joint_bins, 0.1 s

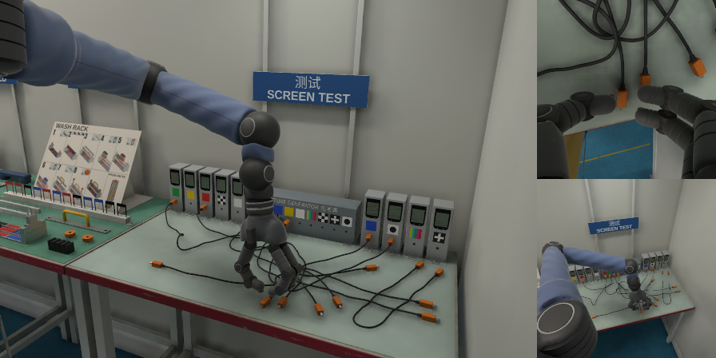R joints 79 13 112 126 67 -15 -95, 193 -693 30, -22 -8 -97, -63 -75 21, 22, tips 0 -23 159, 15 21 160, -15 22 160. Torso joints 766. Base. Camera -601 -590 543, 95 -12 -30, -12 -99 2

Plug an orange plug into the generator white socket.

126 128 130 126 128 127 129 38 128 128 128 128 128 128 128 128 128 128 128 128 128
